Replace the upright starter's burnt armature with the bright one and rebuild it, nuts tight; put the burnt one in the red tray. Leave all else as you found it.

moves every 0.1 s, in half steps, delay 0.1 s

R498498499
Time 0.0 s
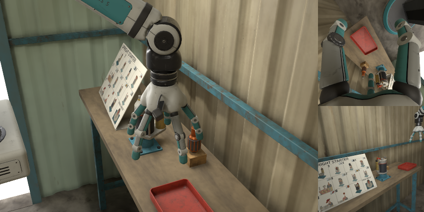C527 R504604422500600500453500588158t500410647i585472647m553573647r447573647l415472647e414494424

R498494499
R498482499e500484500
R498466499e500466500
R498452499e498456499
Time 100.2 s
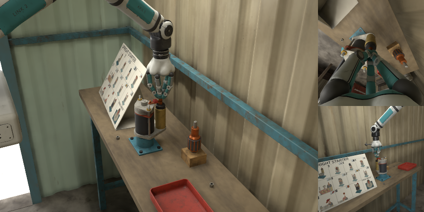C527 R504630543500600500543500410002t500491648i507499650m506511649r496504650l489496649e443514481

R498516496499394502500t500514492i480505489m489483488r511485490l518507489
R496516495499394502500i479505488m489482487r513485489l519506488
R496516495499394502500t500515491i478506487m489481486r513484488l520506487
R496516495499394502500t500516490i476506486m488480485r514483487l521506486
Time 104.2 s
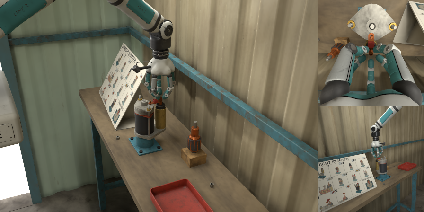C527 R503630543500600499556501583027t500478646i520493647m512517647r487518647l480493646e442513480

R498498496501604498500
R499498497502604501500
R499498497502606501500
R499498497500606500500
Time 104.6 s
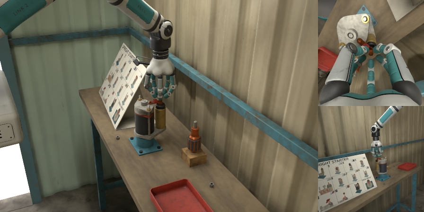C527 R503630543500600500598500518027t500478646i520493647m512517647r487518647l480493646e442513480

R499498497500604500500
R499498497500604500500
R499496497500604500500
R498498496500604500500
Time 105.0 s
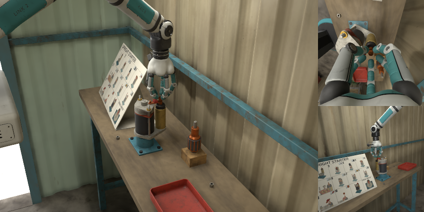C527 R503630543500600500582500442027t500478646i520493647m512517647r487518647l480493646e443514480

R498498496501604498500
R499498497501604498500
R499496497500604500500
R499498497500604500500t500502500i497501500m498498500r501498500l502501500
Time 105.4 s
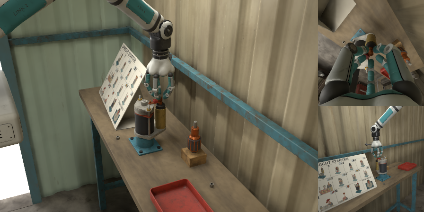C527 R503630543500600500516500401027t500478646i520493647m512517647r487518647l480493646e442513480

R499498497500604500500t500504500i495501500m497496500r503496500l504502500
R498498496500592500500m497496500l504502500
R499498497500552500500t500504501i495502500m497495500r503496500l505502500
R499498497500516500500t500504501i495502500m497495500r503496500l505502500
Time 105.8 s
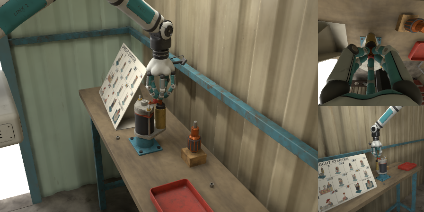C527 R503630543500600500449500414019t500482646i516494647m510514647r490514647l483495647e442513480

Rt500505500i495502500m497495500r503496500l505501500
Rt500506500i495502500m496495500r503495500l505502500
Rt500506500i494502500m496495500r503495500l505502500
Rt500506499i494502499m495494501r504495499l505502499
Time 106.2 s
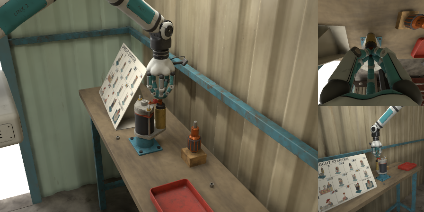C527 R503630543500600500446499416009t500488647i512496647m507509648r492510647l488496647e443514480

Rt500507499i492503501m496495501r505494501l507502500
R499500497t500507498m499498497r505493500l508502501
R499510497t500505497i492502496m495492494r505493496l507502497
R498516496500484500500t500505496i492502493m494491494r505493493l507502494
